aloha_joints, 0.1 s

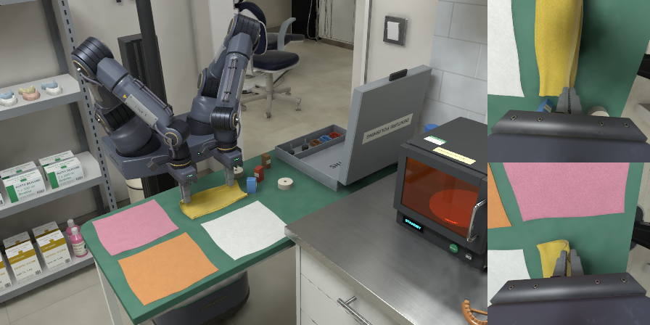R joints -2 40 11 107 -39 45 -48, 445 -136 38, 0 0 -100, -100 0 0, 7. L joints -19 48 8 99 -35 47 -38, 445 25 38, 1 0 -100, -100 -1 -1, 2. Torso joints 533. Base. Camera 1568 -577 804, -76 44 -48, 54 84 -6
[-0.323, 0.837, 0.145, 1.734, -0.603, 0.818, -0.665, 0.02, -0.037, 0.692, 0.194, 1.863, -0.689, 0.789, -0.842, 0.06, 0.533, 0.000, 0.000, 0.000]

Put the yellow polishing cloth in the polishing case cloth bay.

[-0.315, 0.814, 0.166, 1.681, -0.577, 0.892, -0.704, 0.00, -0.033, 0.669, 0.220, 1.809, -0.651, 0.864, -0.884, 0.06, 0.533, 0.000, 0.000, 0.000]
